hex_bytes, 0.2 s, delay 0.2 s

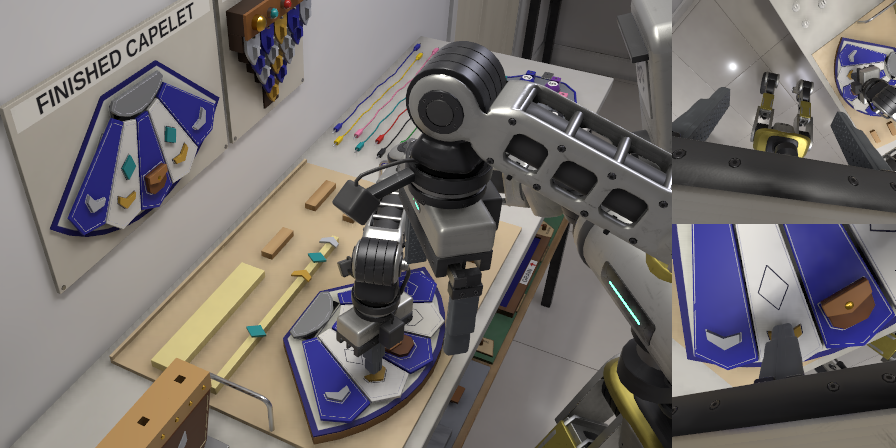R 53 918 796, 0 100 0, 75 0 66, 0. L 88 501 518, 0 100 0, -21 0 98, 110. Base. Camera 1800, 0 63 78, 100 0 0

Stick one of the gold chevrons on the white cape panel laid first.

8047FF831800800800FFF800800800800800800000800800800
